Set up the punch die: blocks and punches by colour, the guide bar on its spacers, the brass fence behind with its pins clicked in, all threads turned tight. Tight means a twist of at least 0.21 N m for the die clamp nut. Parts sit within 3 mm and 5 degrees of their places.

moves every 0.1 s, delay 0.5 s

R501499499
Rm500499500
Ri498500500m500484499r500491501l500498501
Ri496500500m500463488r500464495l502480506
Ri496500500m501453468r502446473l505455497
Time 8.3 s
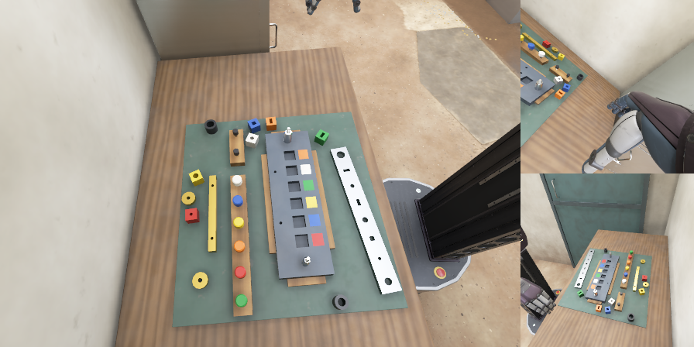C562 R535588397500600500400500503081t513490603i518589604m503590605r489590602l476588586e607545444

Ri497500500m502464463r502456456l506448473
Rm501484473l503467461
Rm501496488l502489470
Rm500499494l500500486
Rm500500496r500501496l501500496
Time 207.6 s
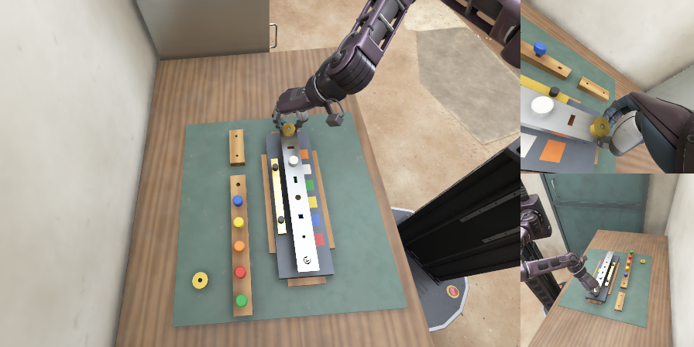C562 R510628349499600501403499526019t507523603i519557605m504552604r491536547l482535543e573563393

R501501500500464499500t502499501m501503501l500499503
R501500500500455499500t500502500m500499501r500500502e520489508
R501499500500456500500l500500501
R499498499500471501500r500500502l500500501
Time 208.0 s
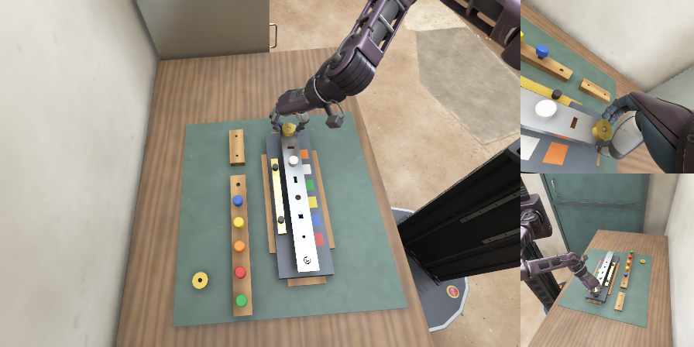C562 R510628348499600501403499525035t509515604i519565606m504561604r491536548l482534544e573563393

R498499499500488501500r500500502l501500501
Rl501500501
Rt500505500i500495500m500494500r500499502l500500502
hold
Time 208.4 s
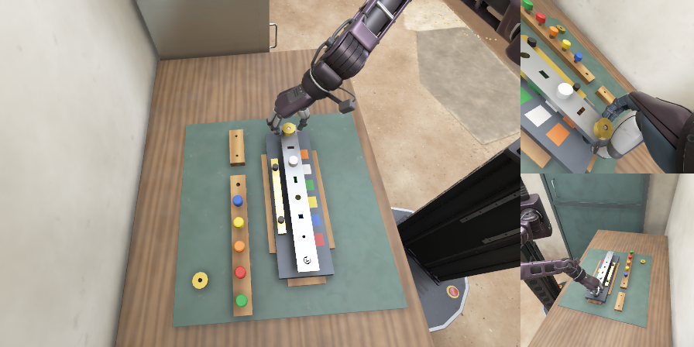C562 R511628348501600501403501476041t512513604i520565606m505566605r492534552l482533548e579560395

Ri500495500m500494500r500500501l500500501
Rt500504500i500494500m500494500
Ri500494500m500494500
Rt500504500i500494500m500494500
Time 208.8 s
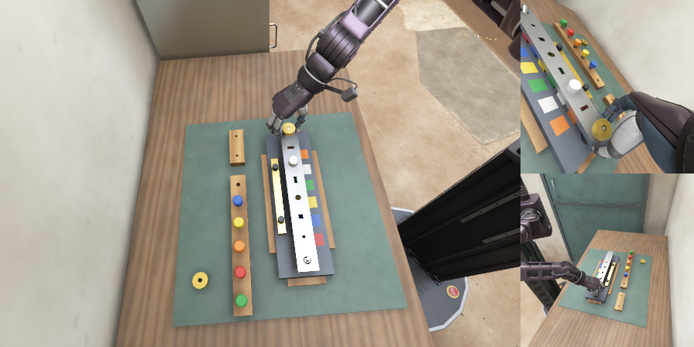C562 R510628348500600501409500459039t512514604i520565606m505565606r492534554l482533549e580557395

Rt501505499i500496499m500497499
Rt502518495i499491497m500492496r500500498l500500498
Rt503530489i498485494m500487493l501500498
Rt504533487i498483494m500485493r500500497
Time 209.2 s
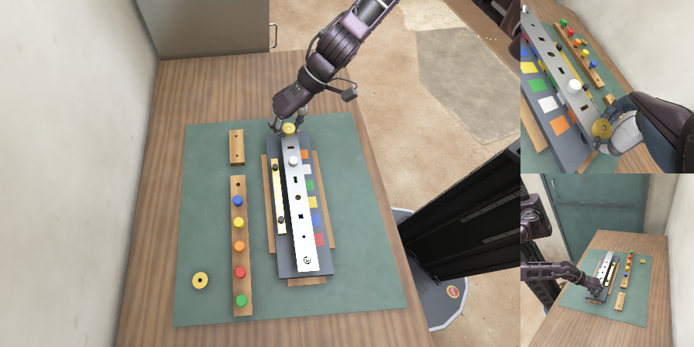C562 R510628348500600501409500459027t512519604i520558606m505557606r492534556l482533550e580557395

R501499498500501500500t504532487i497481494m499484493l501501498
R502499497500508500500r500500498l501500498
R502499496500516500500m499485493r500500498l500500498
R501499496500520501500t505532486i498481493r500500498l500500498
R501499496500523501500
R500500497500530500500t510532487m501484493r500500498l500500498
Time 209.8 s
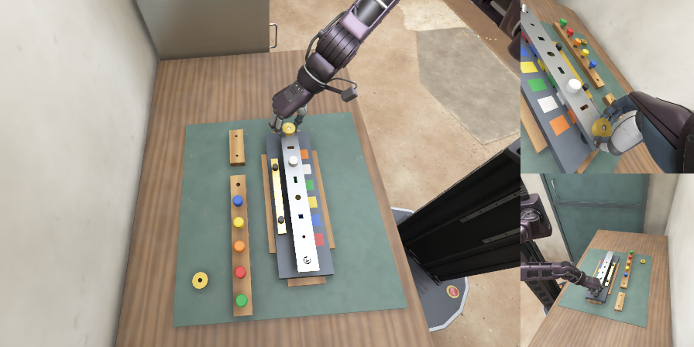C562 R510628348500600501409500459022t513521604i520556605m505554605r492534554l482533548e580557395

R500499497500534500500
R500499497500525500500t515532486i497485494m500483492r500501498l500501498
Rt518532486m498482491
Rt521532486
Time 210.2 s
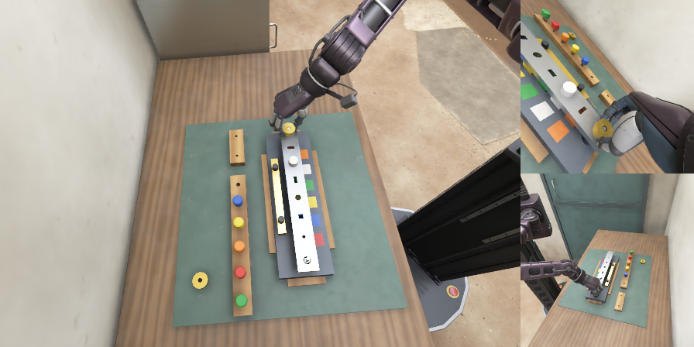C562 R510628348500600501403500476021t508521604i519555606m504555605r492534551l482533546e580559395

Rt523532486r500501499l500501499
hold
Rt513517496i498493498m500490497
Rt499500500i500499500m501500500r500499501l500499501
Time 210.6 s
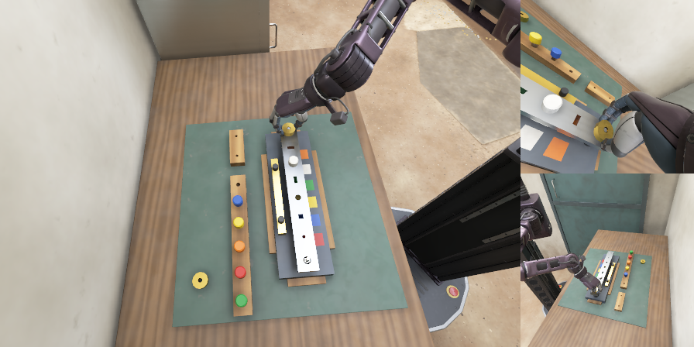C562 R510628347500600500401500515019t501523603i521552605m507556605r492534549l482533544e575562393

Rt500498500i500502500m500502500
Rt500496500i500504500m500504500
Rt505490500i500510500m500509499r500500502l500500501
Rt510491501i499511500m500509499r500500503l501499503
Rt510495501i499507500m500505499r500499503
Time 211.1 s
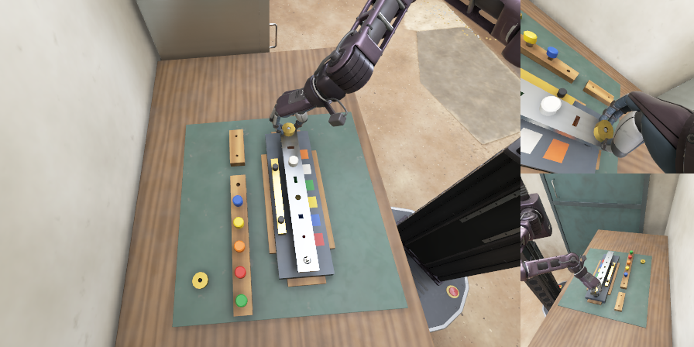C562 R510628347499600500401499516020t501522603i521553605m505556606r492535548l482535543e574562393

Rt508500501m500501500r500498503l501498503
Rm500498500r500499502l500500503
Rr500500502
Rl500501502
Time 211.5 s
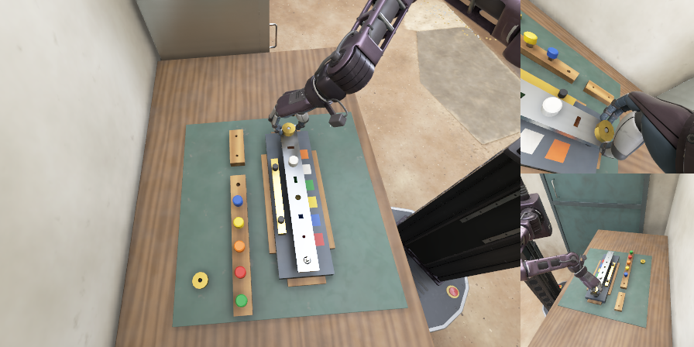C562 R510628347500600500401500517034t502515603i521560605m505563605r492534549l482534544e574562393

Rr500500501
R500498499t501501500r500500501l500500501
R500495499
R501492499
R501489499r500501501
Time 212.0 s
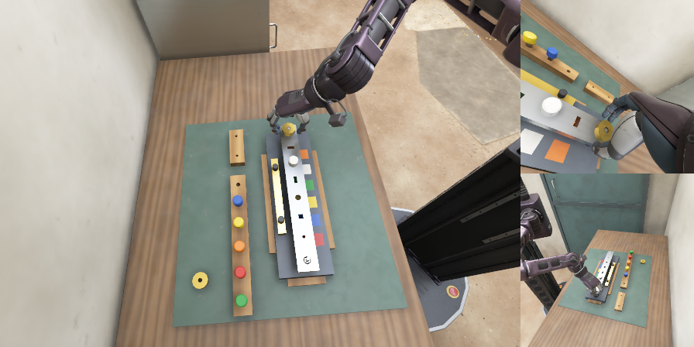C562 R510628347500600500402500517039t512513604i520565605m505565605r492533553l482533549e574562393

R501490499e504502502
R500494499e502502501
Re501501501
hold
hold
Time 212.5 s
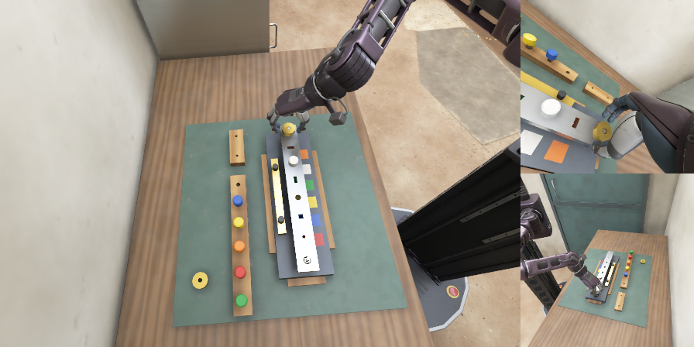C562 R510626347500600500401500517038t512514604i520565605m505565605r492533555l482533550e575562393

hold
Rt500497501i499503501m500496499
Rt500490502i497511502m499483490
Rt500482501i495519500m499477476
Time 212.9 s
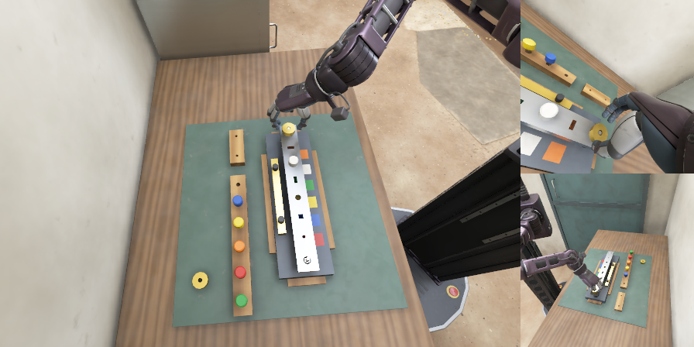C562 R510624347500600500402500517038t512514604i520565605m505565605r492534555l482533550e576562394

Rt501480499i495519498m500478465
Rt500485497i495513497m501489469
Rt500492498i498506498m501496485
Ri499502499m501498494
Rm500499497
R500499498t500509501i499495501m500500497
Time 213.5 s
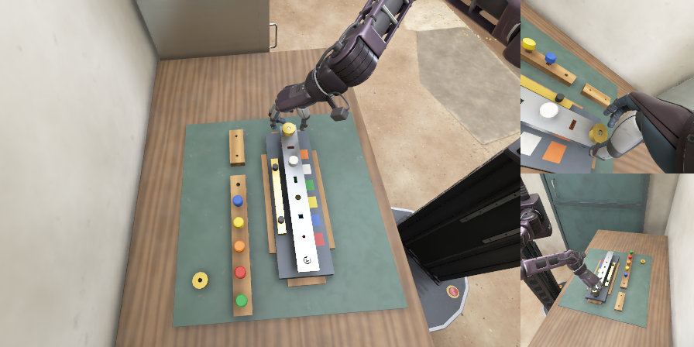C562 R510624347500600500402500517045t512504606i517576607m504548594r492534555l482533550e576562394

R498497494500499500500t500511501i499483501
R496495487500497500500t500514500
R492494478500493500500t500512500i500487500
R489495469500490500500t500513500i500487500
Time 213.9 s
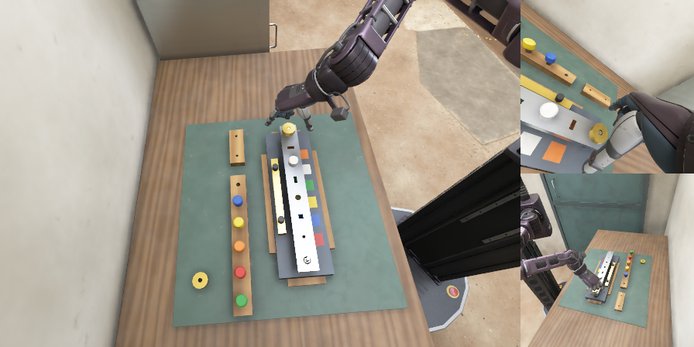C562 R510624347500600500402500517061t512490603i513589604m505537565r492534555l482533550e576562394

R486496462500487500500t500514500i500487500
R484497457500484500500t500502500i500498500
R484498454500482500500t500509499i501492499m500500499r499500499l500500499
R484499453500482500500t500501500i500497500m499500500r499500500l501500500
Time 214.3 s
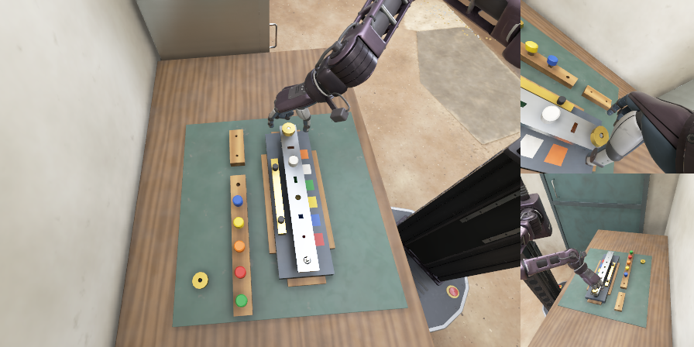C562 R509623345500600500401500516043t513501604i512575605m505537562r492534555l482533550e574562393

R483500451500482501500t500503500m500500501
R482501451500484501500t500502500i500498500m500500501l500500501
R482503451500488500500t501516497i502485496m500500498r500500499l500500499e467500467
R483504450500493500500t500502500i500499500m500501500r501500500l500500501
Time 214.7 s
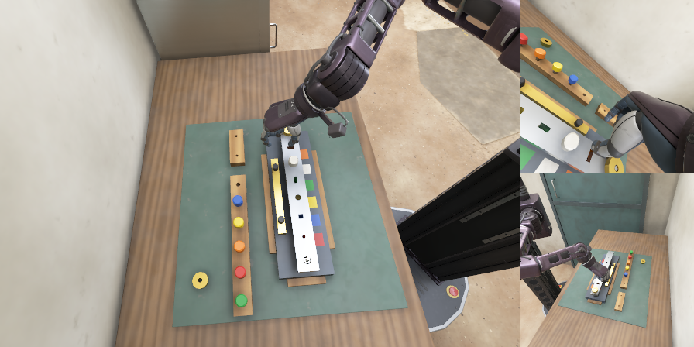C562 R503621331500600500400500498022t513515604i512562605m505537562r492534555l482533550e563563387

R483506451t501510498i501491498m500500499r500500499l500500499
R484509453t500494501i499508502m500500501r500500501l500500501
R485510458
R488511465
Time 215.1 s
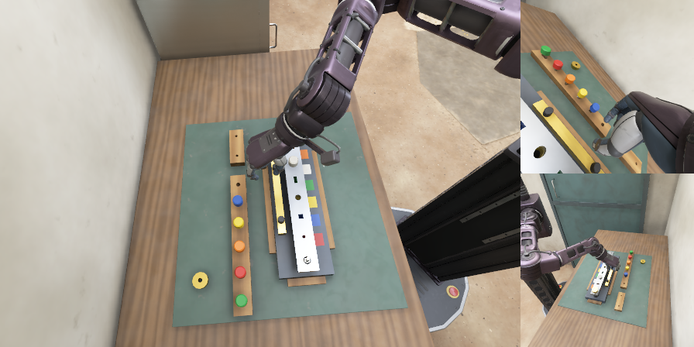C562 R495621312500600501404500473018t513517604i513559605m505536563r491534555l482533550e549564377

R492512475
R496512485
R499507493
hold
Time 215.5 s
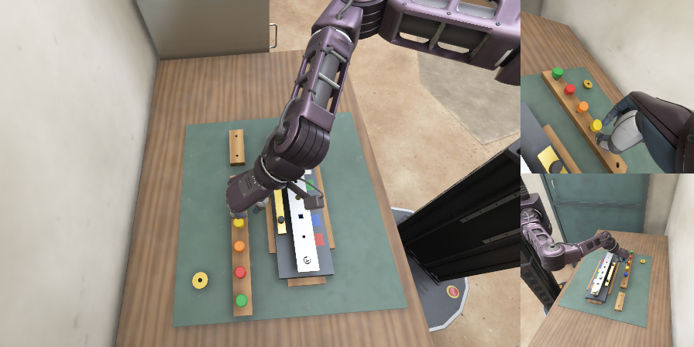C562 R487624292500600501406501467006t513526603i514552604m505537562r492534555l482533550e536565360

hold
hold
hold
hold
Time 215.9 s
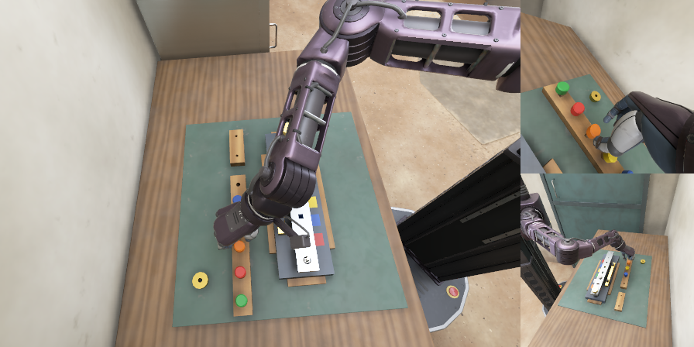C562 R483629281500600501406501467015t513520604i513559605m505537562r492534556l482533550e531568349

R502499501
hold
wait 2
R501502499
R501506500499500500500e500500500
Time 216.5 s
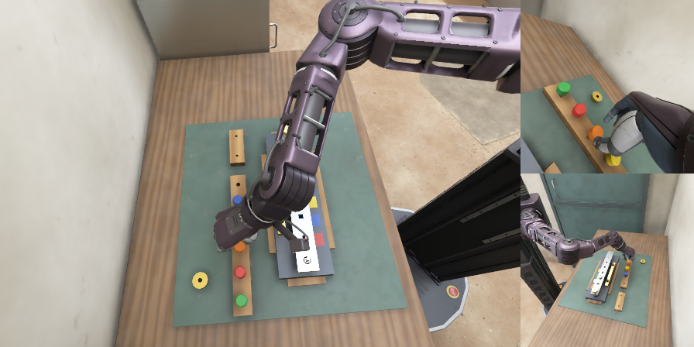C562 R483630281500600501406500467016t513520604i513559605m505537562r492534556l482533550e530568349

R501511500e500500500
R501513500
R501509499
R501504499
hold
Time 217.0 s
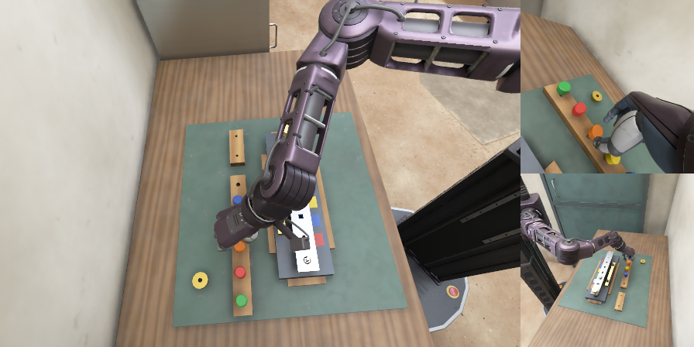C562 R483630281500600501406500467016t513520604i513559605m505537562r492534556l482533550e530569349

Rt500504500i500495500
hold
R501499500i500495500
Rt500503500i500495500
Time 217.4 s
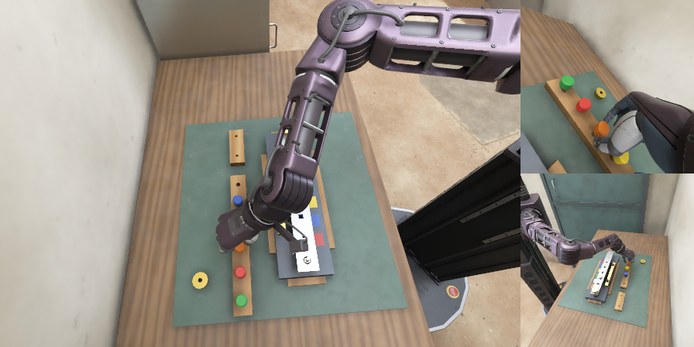C562 R483635281500600500406500467016t513520604i513559605m505537562r492534556l482533550e530569348

Rt500501501i500499500
Rt500503499i500495498r500500499l500500499
Rt500508498i501491497m500500498r500500498l501500498
Rt501511496i502488496m500500497r500500497
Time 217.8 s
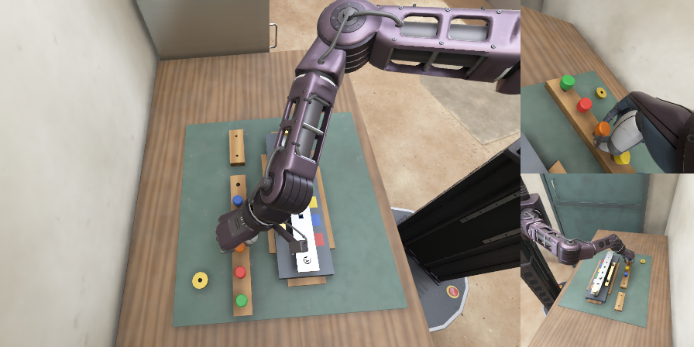C562 R483635281500600500406500467012t513522604i513556605m505537562r492534556l482533550e530570348

Rl501500498
R501496500t501512497i502489497m500500497r500500498l501500498
R501492500t501511497r500500498
R502487500m500500497r500500498l500500498
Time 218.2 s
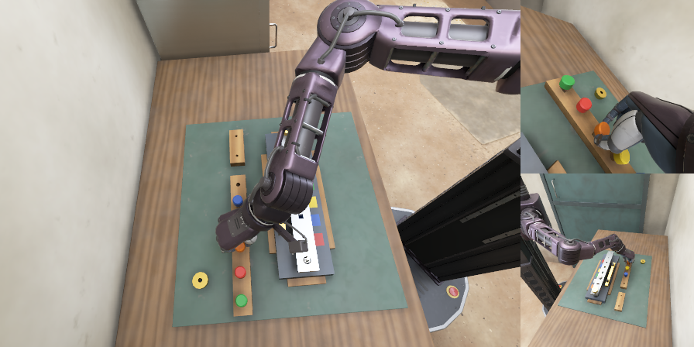C562 R483635281500600500406500467010t513523604i513554605m505537562r492534555l482533550e530569348

R502483500r500500498l500500498
R503478503
R505472508m500500498r500500498l500500498
R510469519
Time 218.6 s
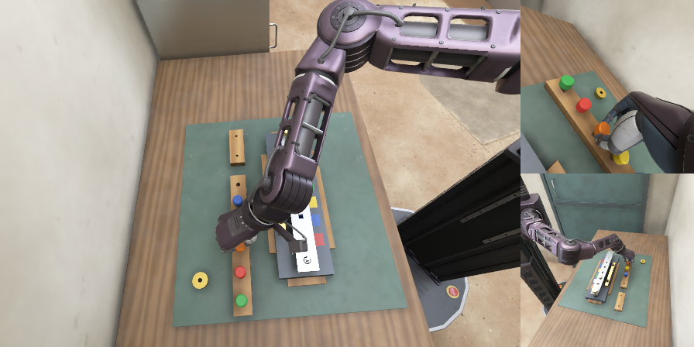C562 R483635281500600500406500467008t513524604i513553605m505537559r492534553l483533547e530569348

R515468529
R520472539m500500498r500501498l500501499
R522478543
R523483545
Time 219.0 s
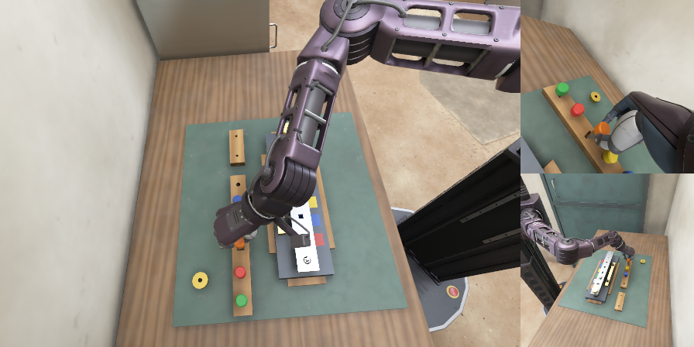C562 R483627282500600500405500467008t513524604i513553605m505537556r492533550l482533545e531567350

R523488547
R524494548
R524498548
R523503548m500501499r500501499l500501499
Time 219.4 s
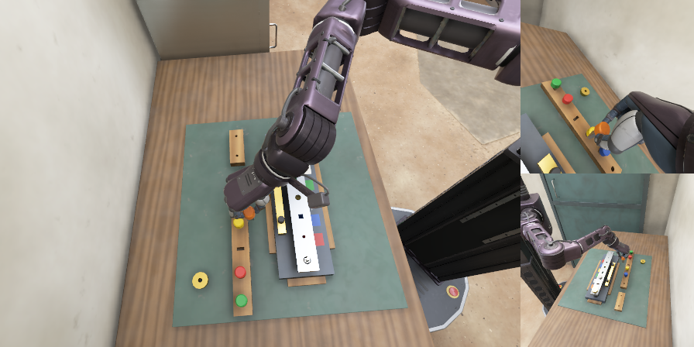C562 R490615294499600500406499467008t513524604i513553605m505537554r492534548l482533544e537563362

R523506547
R520510540
R517513534
R512514523
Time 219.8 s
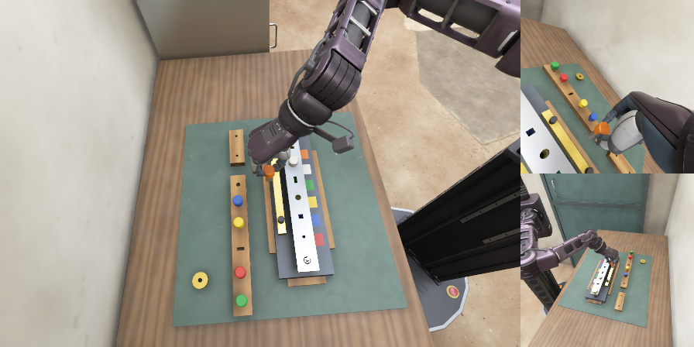C562 R499611313499600500406499467008t513524604i513553605m505537553r492534548l482534544e552562379

R507513514
R503509505
hold
hold
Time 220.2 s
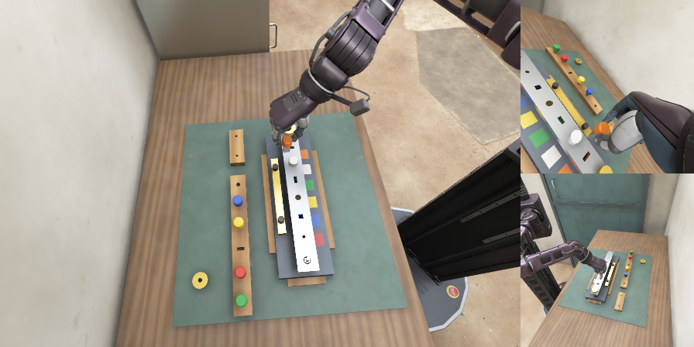C562 R509615331500600500406499467009t513524604i513553605m505538552r492535547l482535543e570562391

hold
hold
hold
R499500498
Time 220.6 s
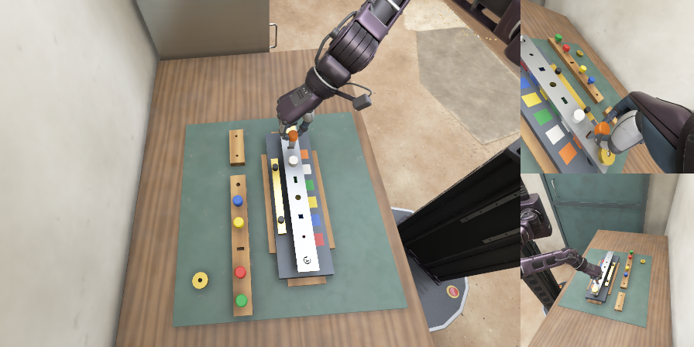C562 R511619337500600500406500467009t513524604i513553605m505538552r492535547l482535543e578561394

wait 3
R501501498501499501500
R501503498501499502500
R501504498
R501504499
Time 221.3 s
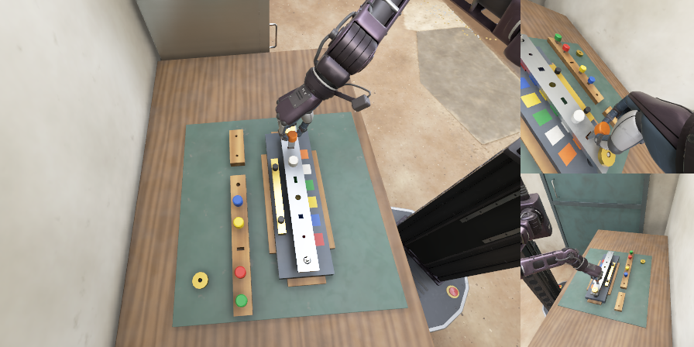C562 R511619337500600500406500467009t513524604i513553605m505538552r492535547l482535543e577561394

R501505499
R500506499
R500508499
R500510499
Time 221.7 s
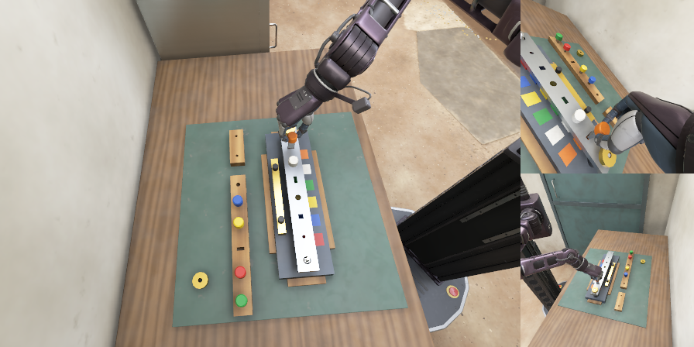C562 R511620336498600501406499466009t513524604i513553605m505538552r492535547l482535543e577562394

R501509498
R501508498
R501506499
R500505499
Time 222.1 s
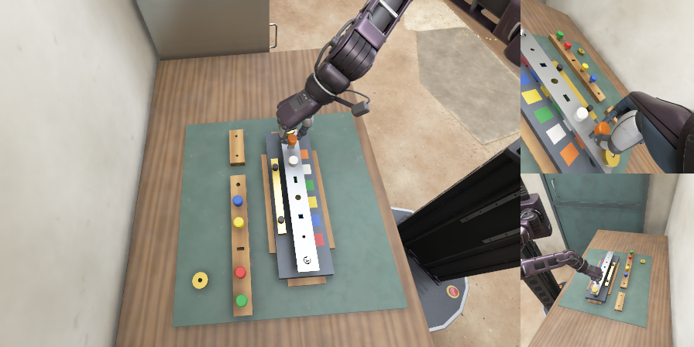C562 R511623336498600501406499466009t513524604i513553605m505538552r492535547l482535543e577562394

R500503499
R500503499
R501502499
Rt502511497r499501500
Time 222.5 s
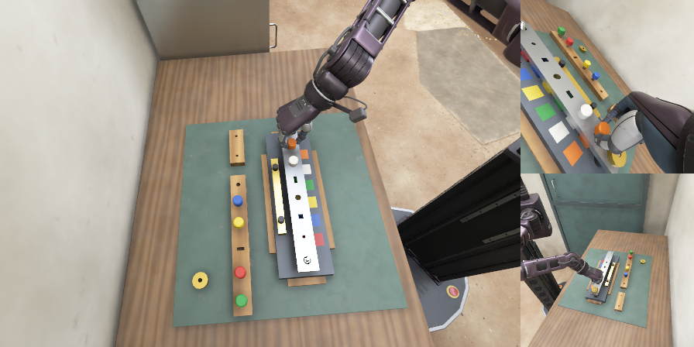C562 R511626336498600501406499466009t513524604i513553605m505538552r492535547l482535543e575562393

hold
hold
Rt501506499i501494499
Rt499500500i500500501r501499500
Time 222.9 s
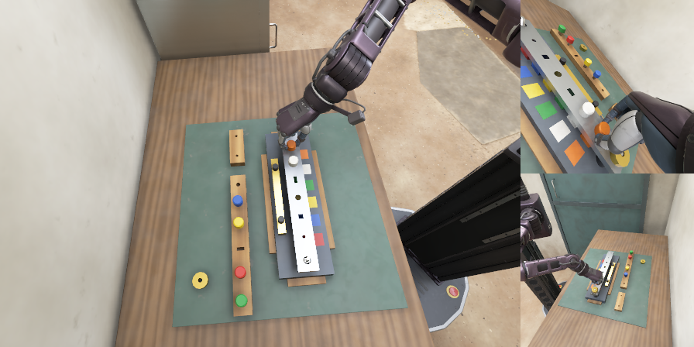C562 R511628336498600501406499466009t513524604i513553605m505538552r492535547l482535543e575562393

Rt499498500i500502500
Rt500497500i500503499
Ri500502499
hold
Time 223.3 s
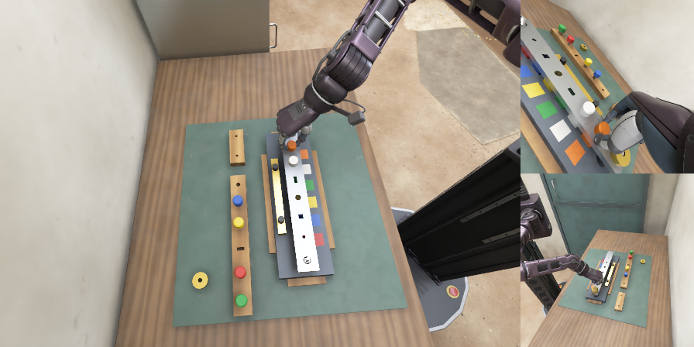C562 R511628336498600501406499466009t514524604i513553605m505538552r491536547l482535543e575562393

Ri500502500m500499504r499500503l500499501
Rt499500500m500499505r500499503l500498504
Ri499501500m500500506r500499506l500499503
Rm500500505l501499505
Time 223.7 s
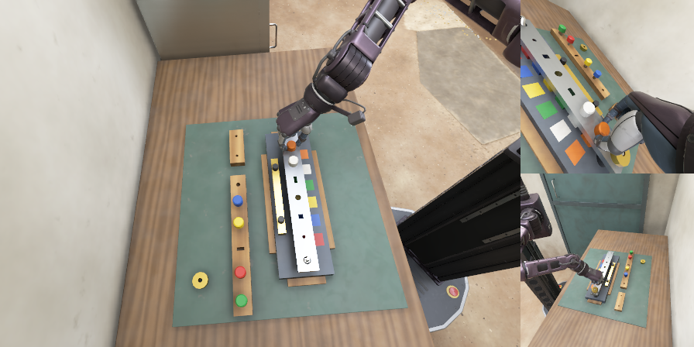C562 R511628336498600501406498466013t513522604i513556605m505538552r492535547l482535543e575562393

R500498499m500500505r500500502
R500496499m500499503r500500502l501500503
R500492499m500500502
R501488499t500499500l500500501
R498485495500498500500i500501500r500500501
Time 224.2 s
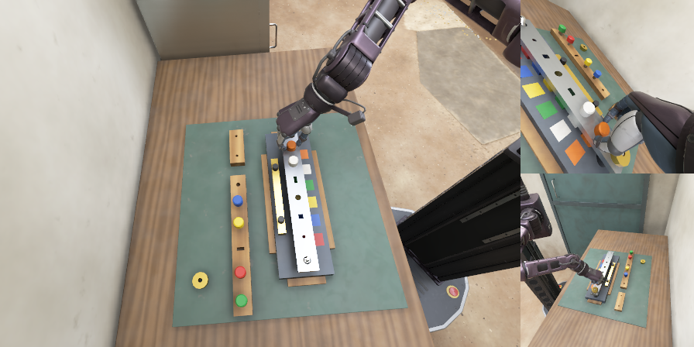C562 R511628336498600501406498466014t513521604i513558605m505537557r492534551l481533545e575562393

R494485489500494500500
R488487480500490500500
R483490471500485499500
R479492465500482499500
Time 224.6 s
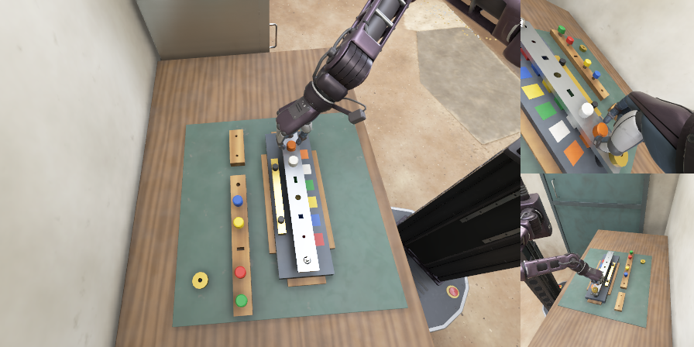C562 R511626336498600501406499466014t513521604i513558605m505536561r492534554l482533549e575562393

R478495463500480500500
R477498462500480500500
R476500461500480500500
R475504458500484500500
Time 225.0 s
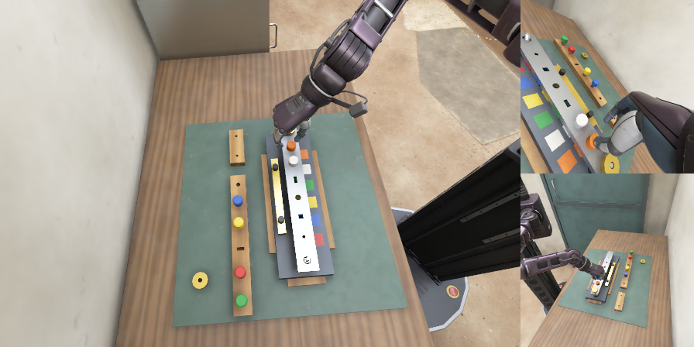C562 R509621333498600500409498459015t512520604i513559605m505537562r492534555l482533550e573561392

R473508455500490500500
R473514455500495500500
R477518461e470499462
R483520471
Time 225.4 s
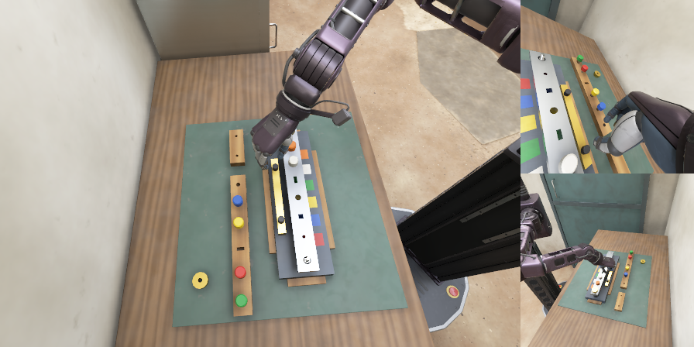C562 R499619319499600500423500436015t512520604i513559605m505537562r492534555l482533550e559562385

R490518483
R497515493
R499506498
hold
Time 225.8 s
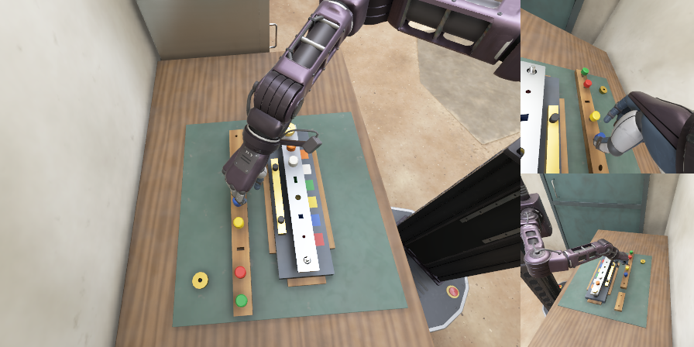C562 R487622301500600500435500424016t512520604i513559605m505537562r492534555l482533550e543566371

hold
hold
hold
hold
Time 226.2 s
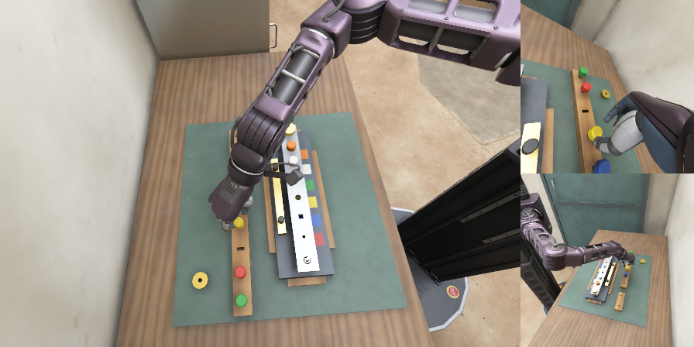C562 R482630293500600500435500424016t512520604i513559605m505537562r492534555l482533550e536566361

R502499500
hold
hold
R501499500
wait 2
R501503500
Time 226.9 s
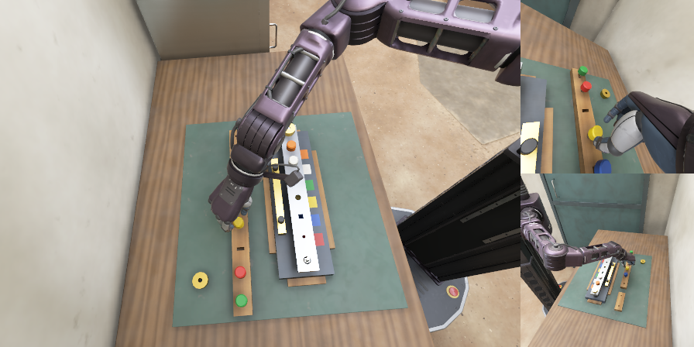C562 R482630293500600500435500424016t512520604i513559605m505537562r492534555l482533550e536566361

R501507500
R501512500
R501514500
R501510499
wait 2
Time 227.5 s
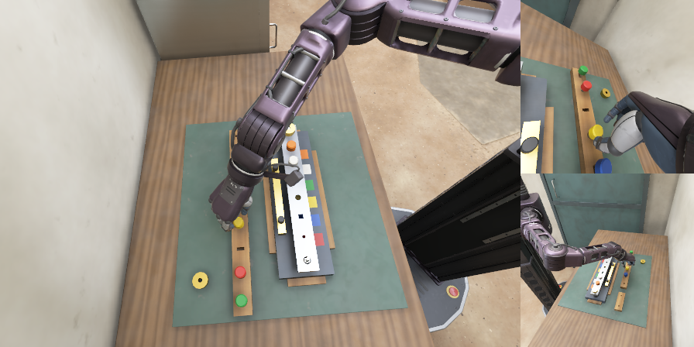C562 R482631293500600500435500424016t512520604i513559605m505537562r492534555l482533550e536566361

Rt500504500i500495500
hold
Rt500504500i500495500
Rt500503500i500495500
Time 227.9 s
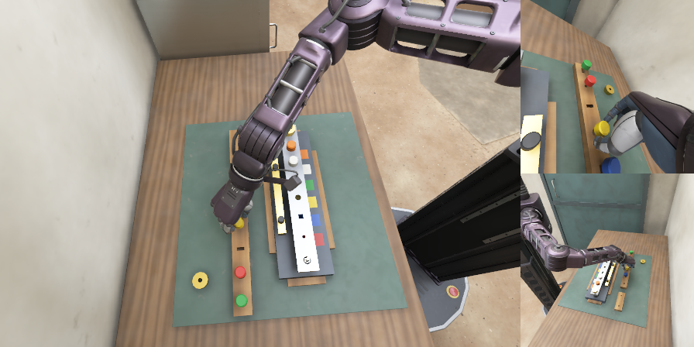C562 R482635293500600500435500424016t512520604i513559605m505537562r492534555l482533550e536568360

Rt500499500i500498500
Rt501504499i501494498
R501500500t501509498i502490497m500500497r500500498l500500498
Rt501512497i502489496
R502499500r500500497l501500498
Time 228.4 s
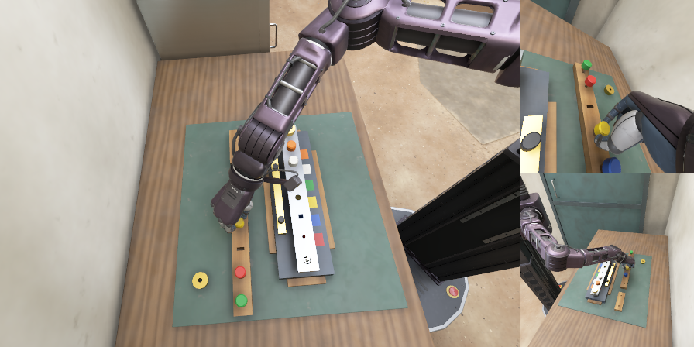C562 R482635293500600500435500424010t513523604i513556606m505537562r492534555l482533550e536568360

R502496500t500512497i501489497m500500497l501501498
R501493500t501512497r500500498
R501488499m500500497r500500498l500500498
R502483499
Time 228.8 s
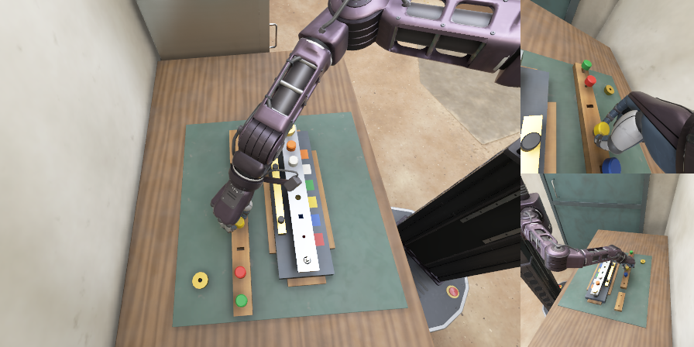C562 R482635293500600500435500424009t513523604i513553605m505537561r492534555l482533549e536568360

R507477502500498500500i502488496m500500497r499500498l500500498
R515474505501495500500
R527474510501492500500
R538476515500490500500m500501498r500501498l500501499
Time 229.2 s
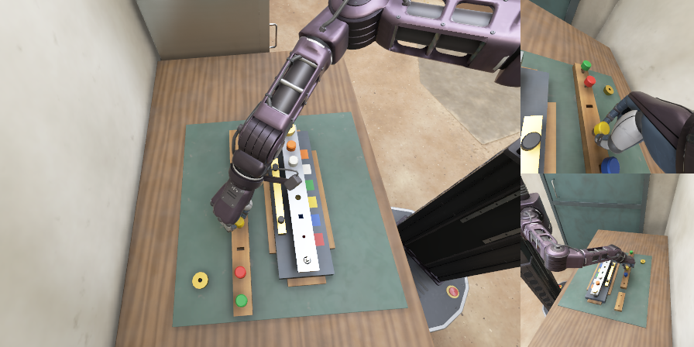C562 R482634294500600500435500424008t513524604i513554605m505537557r492534552l483534547e536568360

R546483519500489500500
R548489519500489500500
R544495517500490499500
R537499514500492499500
